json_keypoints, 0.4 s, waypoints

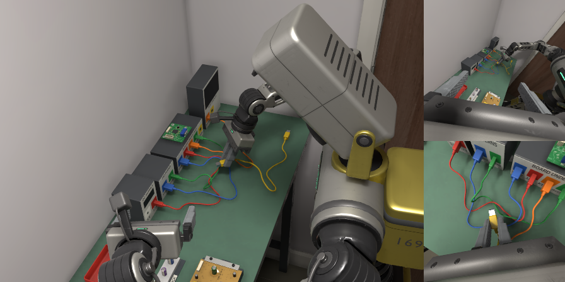R 384 -304 77, 34 21 -92, 55 -84 1, 15. L 379 186 400, 15 -89 -43, -98 -20 8, 110. Base. Camera 102 704 1071, 23 -72 -66, -97 -26 -6
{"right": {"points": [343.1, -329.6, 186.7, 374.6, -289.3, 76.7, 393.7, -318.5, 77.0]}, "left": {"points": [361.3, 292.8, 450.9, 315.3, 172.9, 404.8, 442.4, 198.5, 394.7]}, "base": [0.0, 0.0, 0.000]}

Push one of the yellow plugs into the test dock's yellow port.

{"right": {"points": [388.8, -431.4, 188.5, 436.4, -416.1, 79.0, 438.8, -435.9, 79.1]}, "base": [0.1, 0.0, 0.000]}
